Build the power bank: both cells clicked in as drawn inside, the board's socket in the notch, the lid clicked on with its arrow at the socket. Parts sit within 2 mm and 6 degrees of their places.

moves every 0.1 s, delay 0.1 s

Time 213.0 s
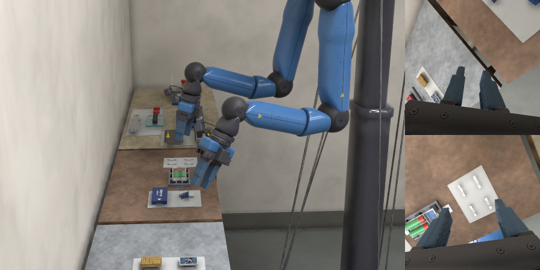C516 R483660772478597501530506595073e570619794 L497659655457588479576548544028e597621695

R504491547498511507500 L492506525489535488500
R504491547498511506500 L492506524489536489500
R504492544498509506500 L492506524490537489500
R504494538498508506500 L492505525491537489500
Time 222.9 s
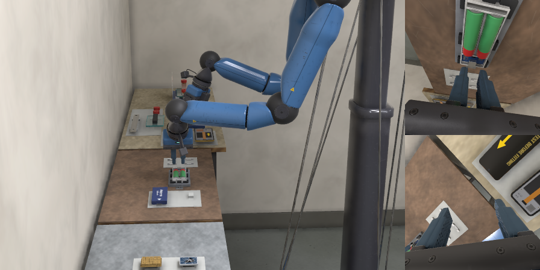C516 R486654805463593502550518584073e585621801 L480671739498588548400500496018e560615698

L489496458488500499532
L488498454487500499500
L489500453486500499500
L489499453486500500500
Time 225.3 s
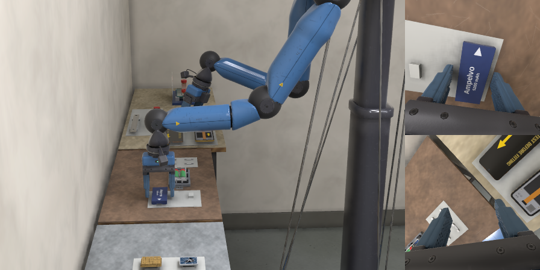C516 R486654805463593502550518584073e585621801 L468681690500600500400500496064e547609692

hold
hold
L500499500
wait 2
L500500500500500500460
L500500500500500500460
L500499500500500500460
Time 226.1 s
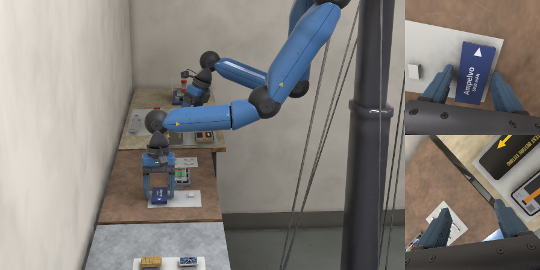C516 R486654805463593502550518584073e585621801 L468681690500600500400500496064e546609692

hold
L500500500500500500460
L500500500500500500490
L500498500500499500490
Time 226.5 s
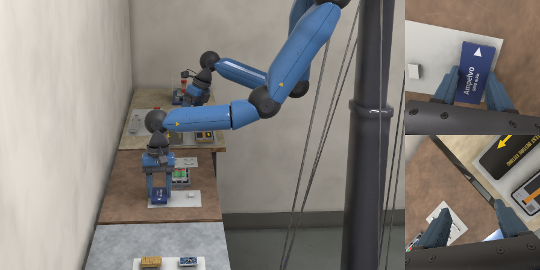C516 R486654805463593502550518584073e585621801 L468681690500600500400500496045e546609692

L500494500500498500490
L501488500500495500500
L501482501500492500500
L502480504500486500500
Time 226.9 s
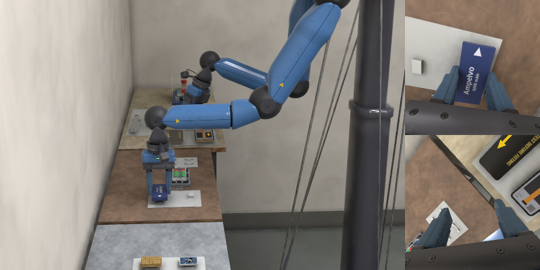C516 R486654805463593502550518584073e585621801 L468678690500600500400500491045e547609692

L503481508500478500500
L504486512500472500500
L505492516500466500500
L506497518500462500500
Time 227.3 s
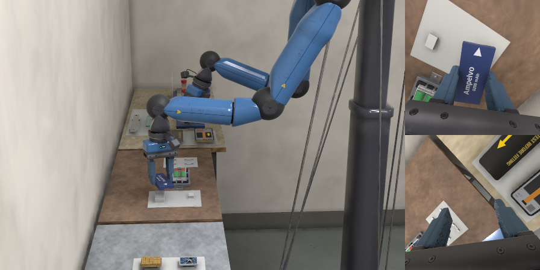C516 R486654805463593502550518584073e585621801 L469670694500600500410500456045e549610693

L506499518500461500500
L507499518500461500500
L507499519501460500500
L506499519501460500500
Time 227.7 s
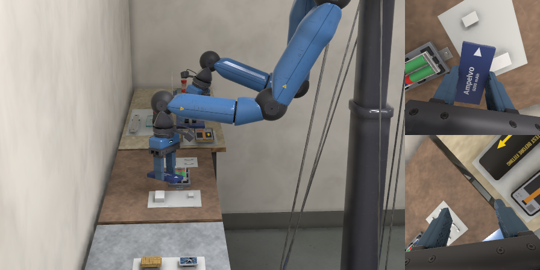C516 R486654805463593502550518584073e585621801 L472670702500600499450500413045e551611696

L506499519500460500500
L507499519500460500500
L507499519500460500500
L506499519500460500500
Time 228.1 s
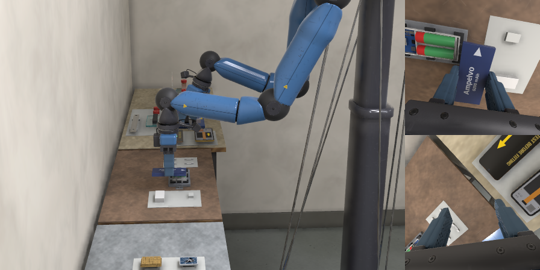C516 R486654805463593502550518584073e585621801 L475670710500600500509500400045e554612698

L506499519501460500500
L507499519501461500500
L507499518500461500500
L507499519500460500500
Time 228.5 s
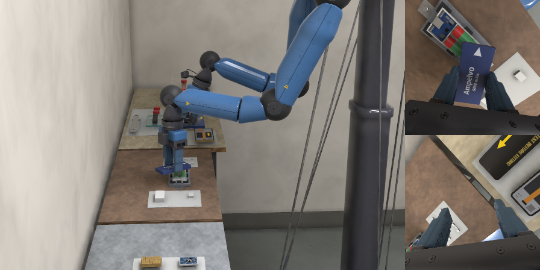C516 R486654805463593502550518584073e585621801 L478669719500600500563500423045e555613701

L507499519500460500500
L506501517501462500500
L505504515501465500500
L504507512500470500500
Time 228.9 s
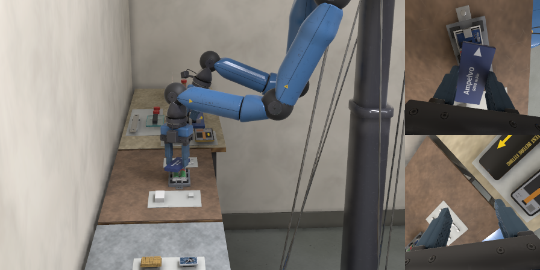C516 R486654805463593502550518584073e585621801 L481670726500600501596500471045e557613703

L502509508500477500500
L501509504500484500500
L500507501500491500500
L500505500500496500500
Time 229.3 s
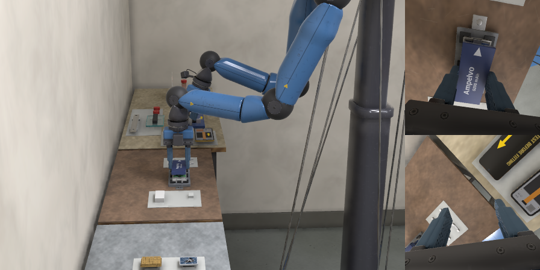C516 R486654805463593502550518584073e585621801 L482673729500600500600500502045e557613704

hold
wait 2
L501501501
L500503503
L500504503
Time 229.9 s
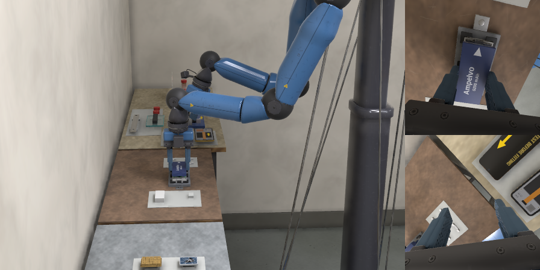C516 R486654805463593502550518584073e585621801 L481675730500600500600500504045e557613704

L500503501
L500503500
hold
L500502500
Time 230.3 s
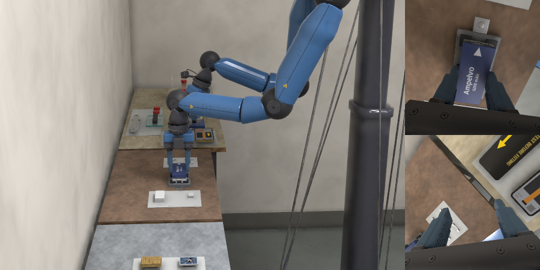C516 R486654805463593502550518584073e585621801 L481676730500600500600500503045e557613705

L501503500
L502506499
L503511499
L505516499
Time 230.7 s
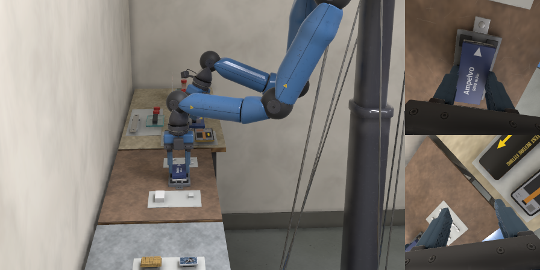C516 R486654805462593502550518584073e585621801 L481677730500600500600500504045e557613705

L506520498
L506521498
R497501500 L506521498
hold
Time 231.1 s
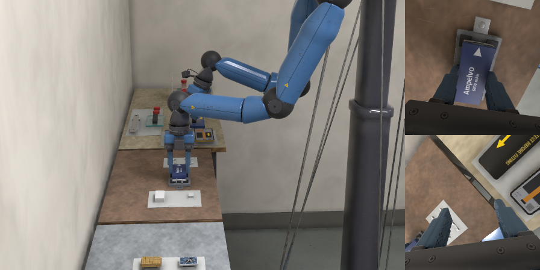C516 R487654805462593502550519584073e585621801 L481677730498600500600502504045e557613705

hold
L504516498500500499500
L503510498500500500500
L502505499
L501501499500500500513
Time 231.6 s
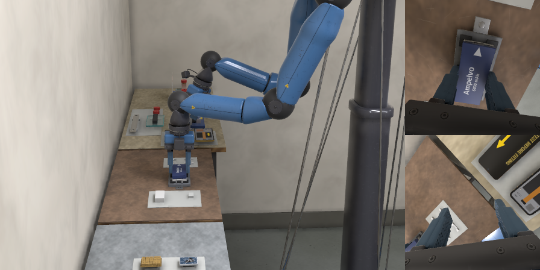C516 R487654806462593502550519584073e585621801 L481677730498600500600502504045e558613704

L500500499500500500500
hold
L500500500
L500499500
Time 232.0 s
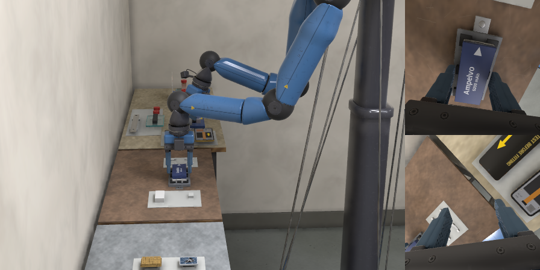C516 R486654805463593502550518584073e585621801 L481677730499600500600501504058e558614704

L500496500
L500493500
L500492500
L500492500
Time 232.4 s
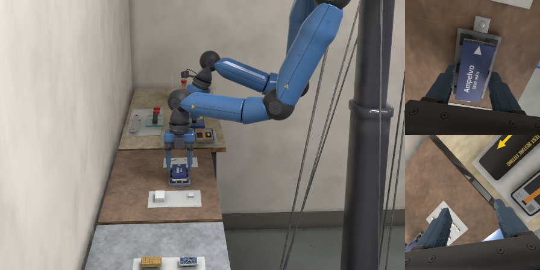C516 R486654805463593502550518584073e585621801 L481675730498600500600502504058e558614704

hold
L501498500
hold
L500500500500500500460
